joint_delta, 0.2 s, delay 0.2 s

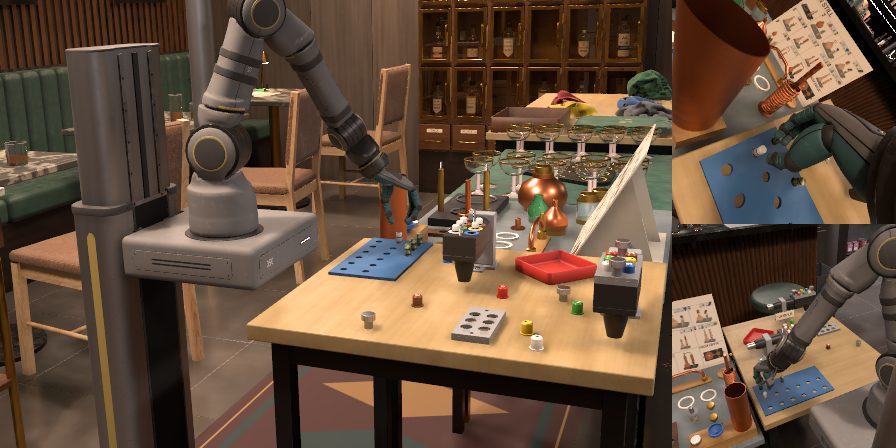R joints -11 12 39 138 -98 21 114, 326 262 55, 0 -1 -100, 91 42 0, 21, tips 12 23 105, 20 56 106, 5 56 106. Torso joints 519. Base. Camera 857 -1341 488, -38 89 -25, 92 38 -3

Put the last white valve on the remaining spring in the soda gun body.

R490531501498445523556501t500500500i500500500m500500500 B500500500
